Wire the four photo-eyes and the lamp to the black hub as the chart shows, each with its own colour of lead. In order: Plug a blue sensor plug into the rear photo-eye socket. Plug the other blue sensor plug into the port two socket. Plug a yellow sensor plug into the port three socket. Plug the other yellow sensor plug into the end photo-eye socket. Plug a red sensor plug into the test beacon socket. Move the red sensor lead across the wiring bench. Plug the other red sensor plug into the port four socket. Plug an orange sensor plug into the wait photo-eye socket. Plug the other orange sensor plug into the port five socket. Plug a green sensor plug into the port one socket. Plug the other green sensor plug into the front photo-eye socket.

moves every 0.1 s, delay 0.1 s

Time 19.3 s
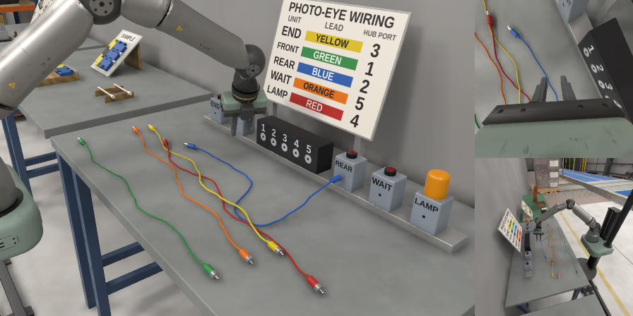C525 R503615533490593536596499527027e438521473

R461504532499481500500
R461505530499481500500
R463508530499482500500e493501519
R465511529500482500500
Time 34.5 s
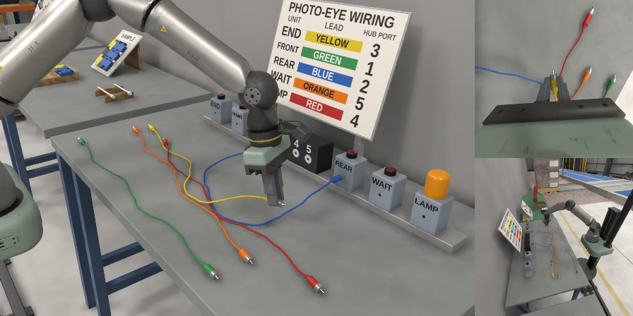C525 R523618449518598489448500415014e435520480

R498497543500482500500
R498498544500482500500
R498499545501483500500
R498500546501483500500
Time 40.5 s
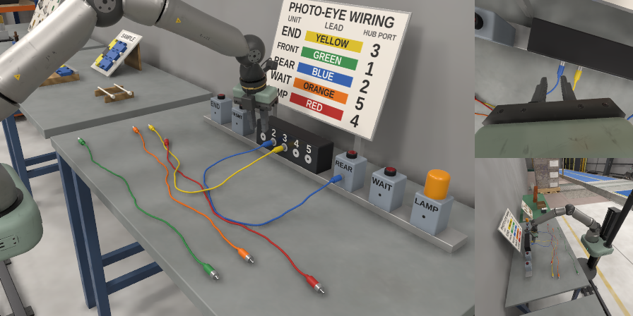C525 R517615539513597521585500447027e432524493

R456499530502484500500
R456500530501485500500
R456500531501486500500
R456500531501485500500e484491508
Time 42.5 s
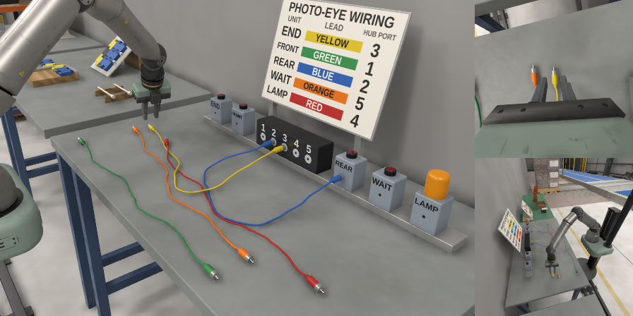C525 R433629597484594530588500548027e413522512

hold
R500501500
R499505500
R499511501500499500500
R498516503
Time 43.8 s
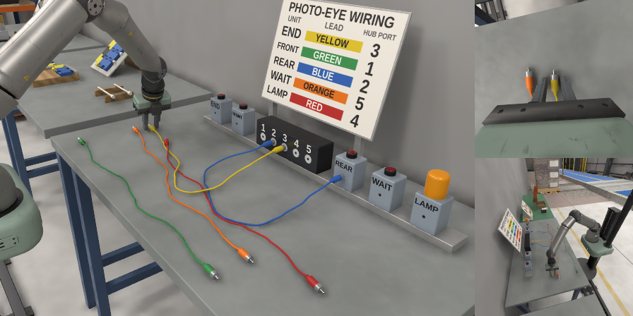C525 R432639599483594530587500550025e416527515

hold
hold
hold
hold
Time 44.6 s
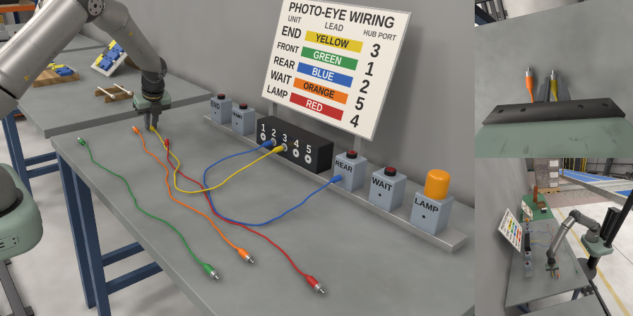C525 R432639599483594530587500550014e416527515

hold
hold
R500490500500504500500
R501478500500508500500e486484496
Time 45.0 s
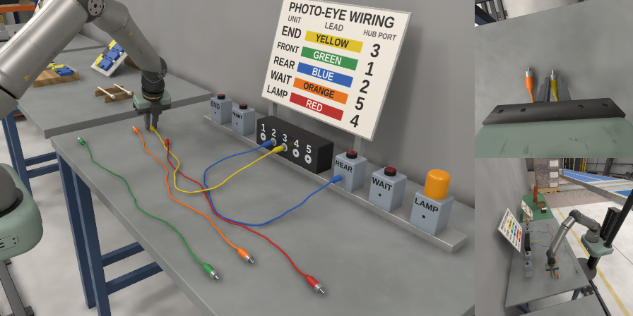C525 R433639599483594530587500550014e416527515

R502466500500511500500
R504462501500514500500
R509468499500516500500
R513478497500517500500
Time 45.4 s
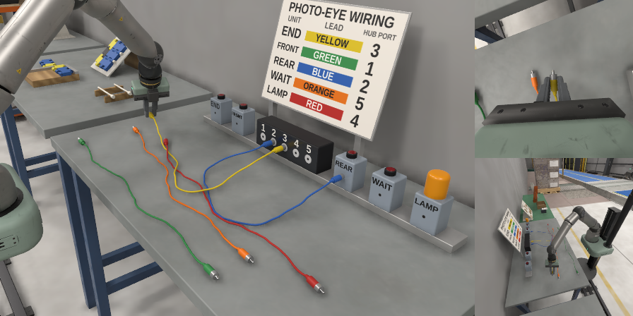C525 R434625599488594532594500534014e409519512

R517486497500518500500
R519490497500518500500
R520493497500517500500
R521496496500517500500
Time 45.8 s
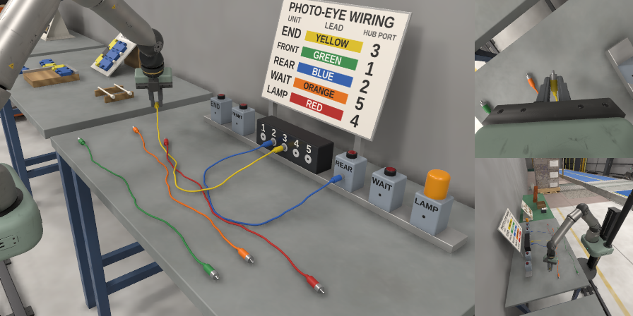C525 R441618597497594535600500508014e404515511

R521498495500518500500
R521499495500518500500
R522499495500518500500
R523500495499517499500
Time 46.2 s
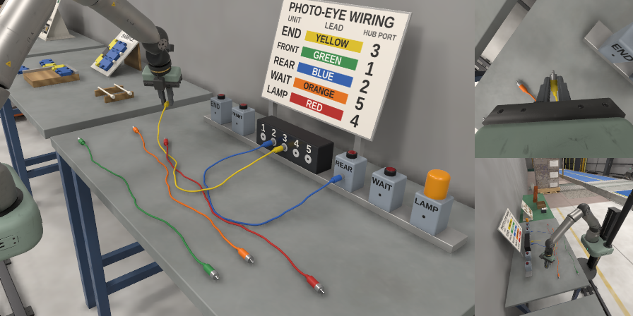C525 R450616595506594534598501480014e402514512

R523501496499517499500
R523502496500518500500
R523503496500518500500
R522503497500518500500
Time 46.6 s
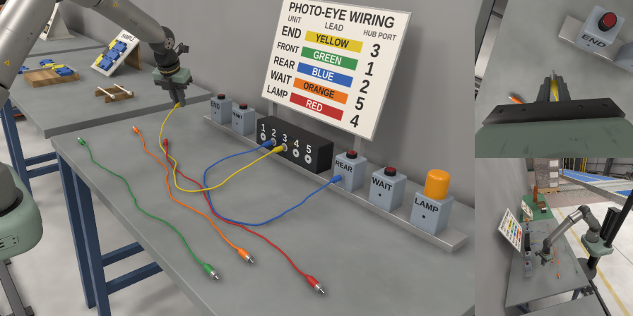C525 R460617593516594530589500454014e401517515

R522505498500518500500
R523507499500517499500
R524512504500516499500
R522517507500515500500
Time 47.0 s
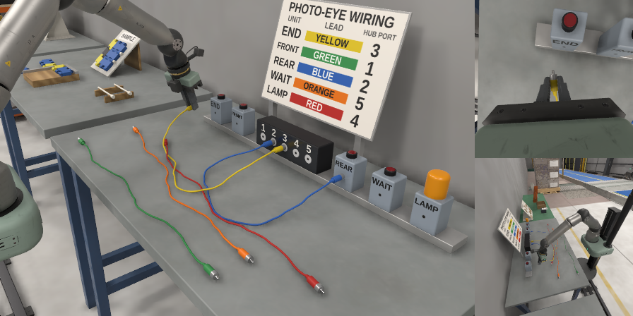C525 R471619592523594525573500432014e401522520

R517518508500511500500
R512514508501507499500
R507507505501504499500
R502502502500501500500
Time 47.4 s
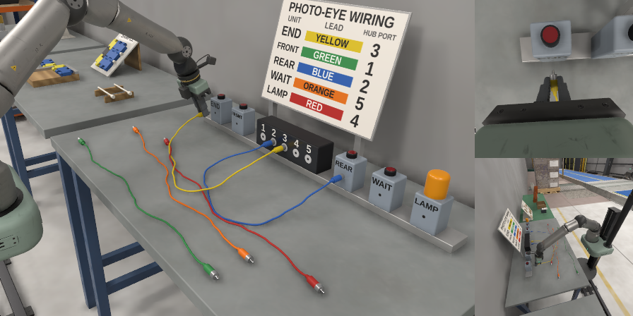C525 R479626595528594520560500420014e403532527

hold
hold
hold
hold
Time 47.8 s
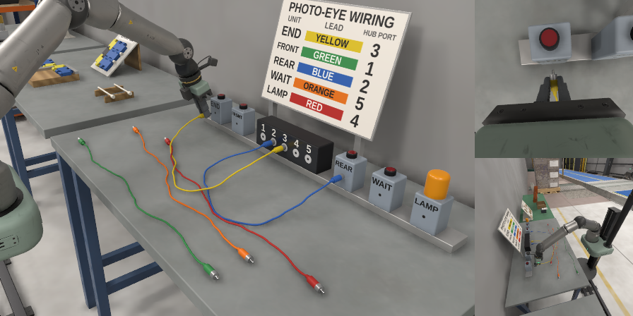C525 R479627596528594520559500419014e403533528

hold
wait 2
R503500502
R507500505
R508500506
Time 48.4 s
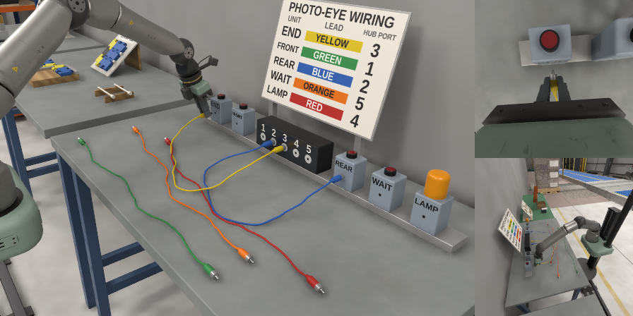C525 R480627596528594520559500419014e404533528

R508500506
R508500505
R507500505
R507499506
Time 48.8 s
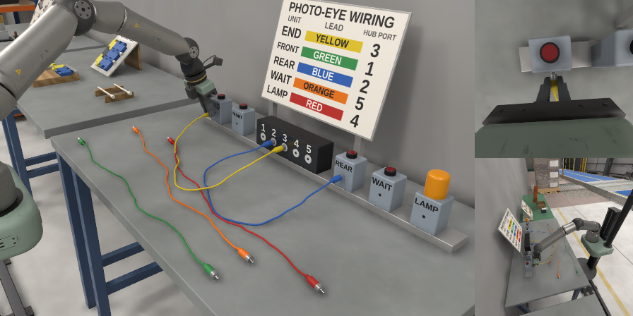C525 R483627598527594519559500419014e406537529

R507499506
R507499506
hold
hold
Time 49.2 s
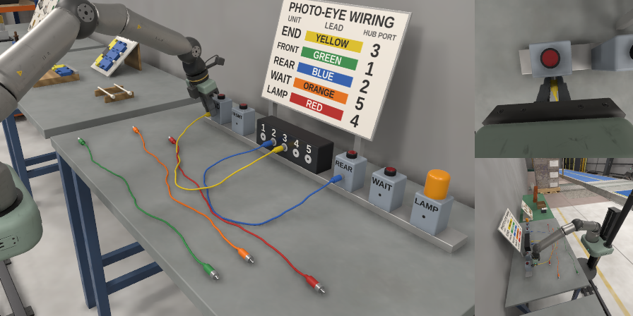C525 R484627599527594519559500419014e408539529

hold
hold
hold
hold
R501500501
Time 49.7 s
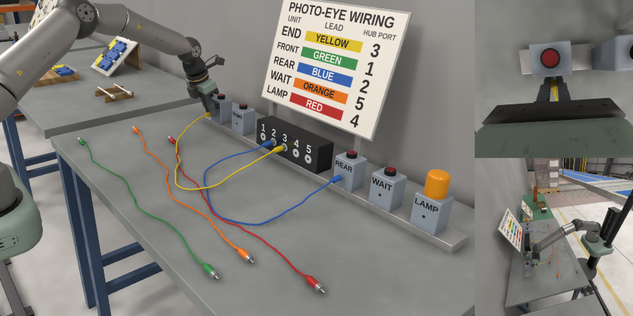C525 R484627599527594519559500419014e408539529

R499500499
hold
hold
hold
R499500499500500500513
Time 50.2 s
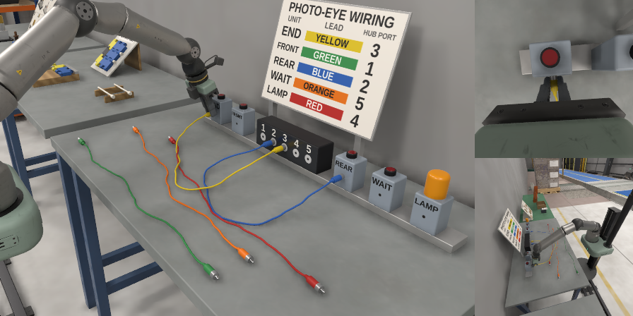C525 R484627599528594520559500419014e407538529

hold
hold
hold
R499499499500501500500
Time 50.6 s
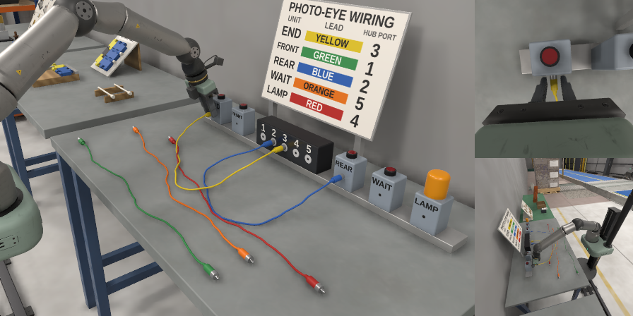C525 R484627599528594521559500419027e407538529

R498494498500504500500
R498487497501508499500
R498481492502512497500
R499479484502515496500e476484500
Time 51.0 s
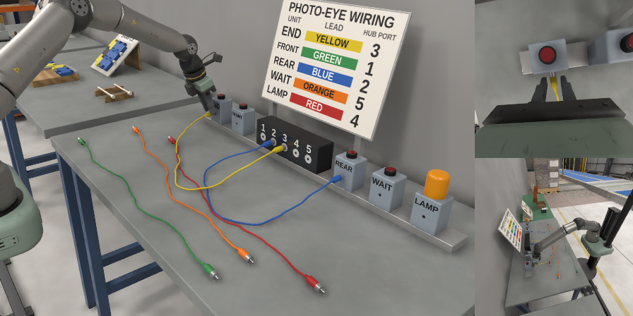C525 R483623597531593519551500414027e405536529

R505483469501516496500
R511489456501515497500
R515493449501514497500
R516495449501513497500
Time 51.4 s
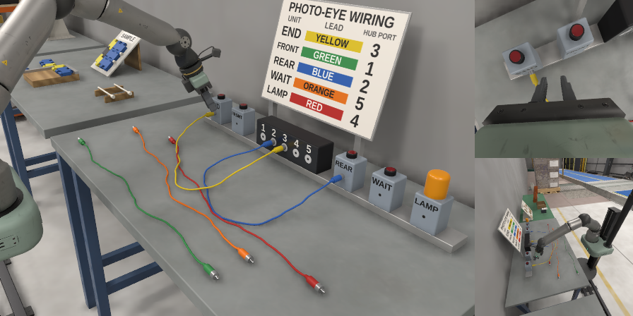C525 R486616582540591513530501405027e396527527

R517497449500512497500
R517498448500512497500
R516499449500512497500
R516499450500511497500
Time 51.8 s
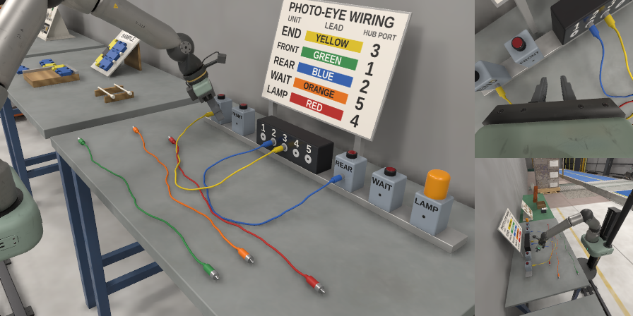C525 R493615559546589506511500401027e395520521

R517499449500511497500
R517499449500511497500
R516500449499511497500
R516501449499510498500
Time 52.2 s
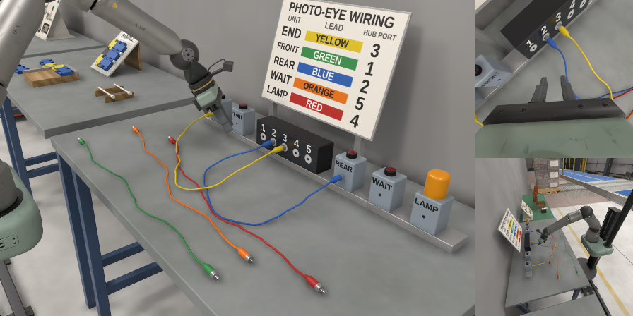C525 R500615536550586498494501400027e396516517

R516500450500510498500
R517500449500510497500
R517501450499510497500
R517501449499510498500
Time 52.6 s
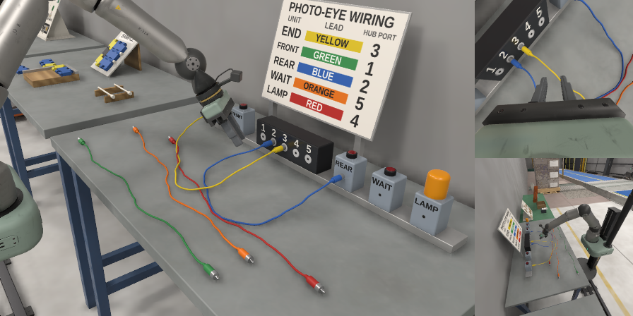C525 R507615513553584489479501402027e401515513

R516501449499510498500e514504496
R516501449499510497500e515505496
R516501450499510497500
R516501448499511498500
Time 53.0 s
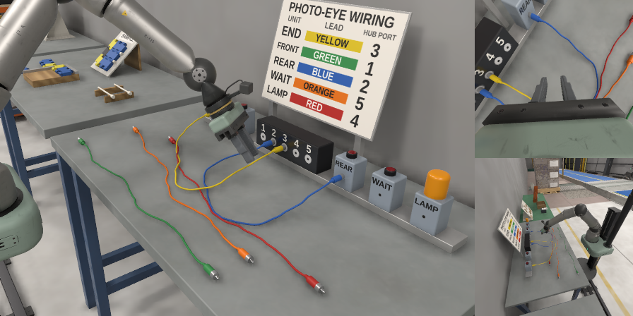C525 R514615490553582480464500407027e407516510

R516502449498510498500
R516502450498510497500
R516502449499510497500
R516502449499510498500
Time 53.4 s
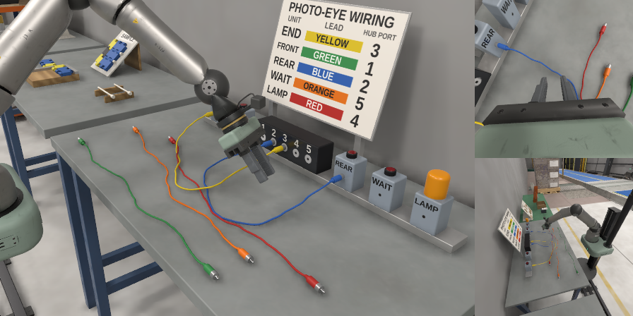C525 R521616467552580470449500414027e417519506

R516503449498511498500
R515504449498511498500
R515504450498511498500
R515505449498511497500
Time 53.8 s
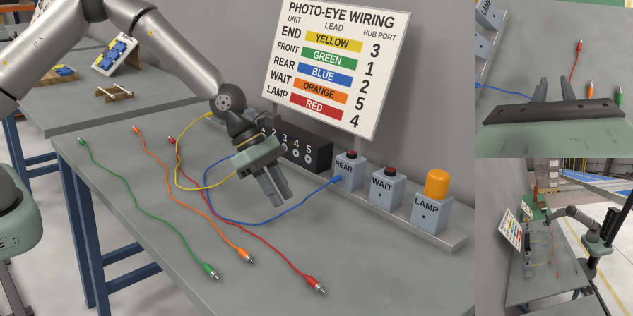C525 R528618443548578459436500423027e428524500

R515508450498511497500
R514510451498511498500
R512516456498511498500
R510521463497511498500
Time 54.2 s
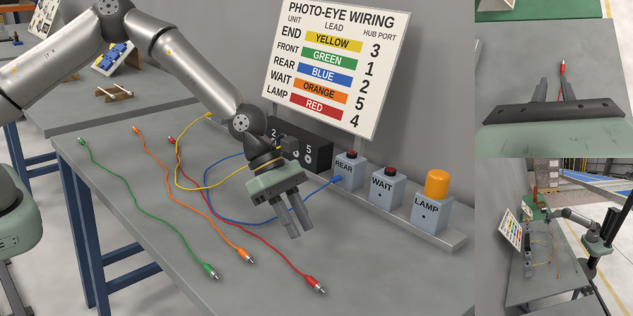C525 R534622421543575449423500436027e439534494

R507519473498509498500
R504514483499506499500
R501507491499503499500
hold
